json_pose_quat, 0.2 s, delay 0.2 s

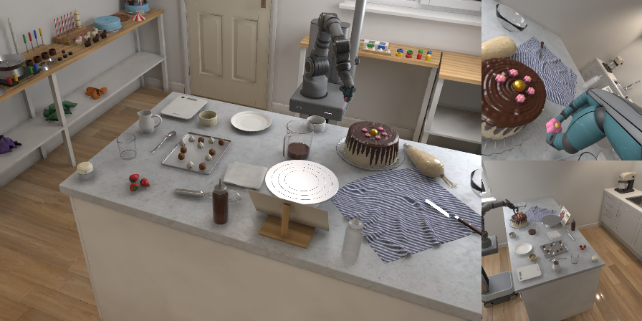R 488 241 247, 0 0 -100, 85 53 0, 10, tips 12 24 104, 13 55 105, 5 37 54. Base. Camera 2333 508 1162, -76 -31 -57, -39 92 1
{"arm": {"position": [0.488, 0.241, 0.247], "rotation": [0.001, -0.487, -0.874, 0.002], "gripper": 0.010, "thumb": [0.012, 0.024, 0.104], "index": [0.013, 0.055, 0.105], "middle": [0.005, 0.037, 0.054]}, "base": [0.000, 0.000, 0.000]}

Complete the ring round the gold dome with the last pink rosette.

{"arm": {"gripper": 0.000, "thumb": [0.013, 0.032, 0.102], "index": [0.014, 0.047, 0.104], "middle": [0.005, 0.037, 0.055]}, "base": [-0.011, 0.080, -0.003]}
